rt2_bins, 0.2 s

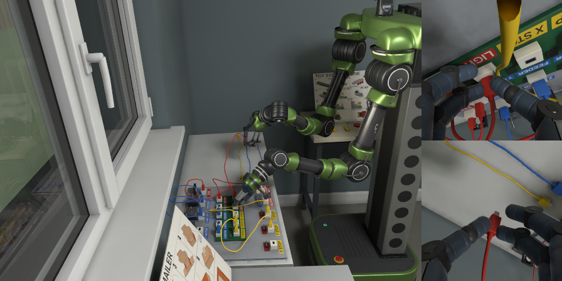R 589 18 150, 46 -12 -88, -46 81 -35, 9, tips 0 -10 145, 12 23 146, -12 11 143. L 649 349 44, 53 -10 -84, 51 83 23, 8, tips 0 7 143, 12 -23 147, -12 -13 146. Base. Camera 651 1489 877, 6 -90 -44, -100 -3 -8

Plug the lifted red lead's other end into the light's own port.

0 128 128 128 128 128 128 255 128 128 128 128 128 128 128 128 128 128 128 132 128 128 128 255 128 128 128 128 128 128 128 128 128 128 128 128
